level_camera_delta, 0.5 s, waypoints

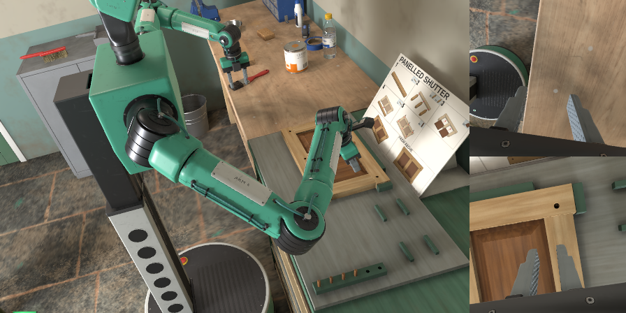R 220 890 951, 33 94 7, 20 0 -98, 22. L -134 842 1483, 0 100 0, 98 -1 20, 50. Base. Camera 1870, -11 64 76, 98 18 0

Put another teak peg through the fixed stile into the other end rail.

R459499306500500500500 L500500499
